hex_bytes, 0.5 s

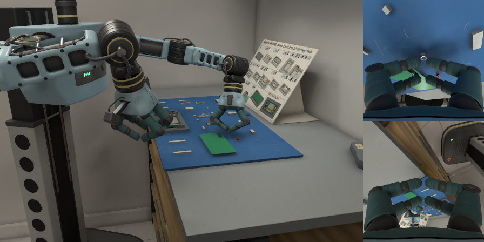R -80 262 637, 15 94 31, -91 0 42, 4, tips 19 -10 109, 19 10 109, -19 9 109, -19 -10 109. L 149 384 957, -11 94 -33, 95 0 -33, 7, tips 19 12 109, 19 -11 109, -19 -11 109, -19 11 109. Base. Camera 401, 0 33 94, 100 1 0

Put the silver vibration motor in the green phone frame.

800800800800800800F708008008008008008008008008008008008008027F77FD800800800FFF8007BC7FE8008437FE8008437FE8007BD7FE800800800
